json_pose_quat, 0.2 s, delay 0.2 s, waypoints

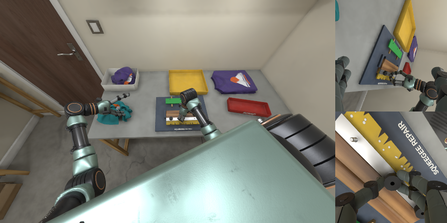R 421 -294 859, 0 0 -100, -48 88 0, 16, tips 0 -17 145, 12 17 147, -12 16 146. L 577 38 1009, 17 -85 -50, 10 -49 86, 126, tips 0 75 145, 12 -74 147, -12 -74 147. Base. Camera 117 -30 1554, 48 -23 -85, -42 -91 0
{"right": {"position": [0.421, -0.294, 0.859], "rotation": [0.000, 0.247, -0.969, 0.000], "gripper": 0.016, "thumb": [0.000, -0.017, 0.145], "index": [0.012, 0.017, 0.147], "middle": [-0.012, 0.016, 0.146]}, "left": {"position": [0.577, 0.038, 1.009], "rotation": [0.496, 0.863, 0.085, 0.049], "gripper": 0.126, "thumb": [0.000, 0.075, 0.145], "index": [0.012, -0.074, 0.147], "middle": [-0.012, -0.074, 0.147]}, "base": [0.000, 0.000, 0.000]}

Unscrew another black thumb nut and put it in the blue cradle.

{"right": {"position": [0.422, -0.293, 0.860], "rotation": [0.000, 0.634, -0.774, 0.000], "gripper": 0.017, "thumb": [0.000, -0.018, 0.145], "index": [0.012, 0.018, 0.147], "middle": [-0.012, 0.017, 0.146]}}
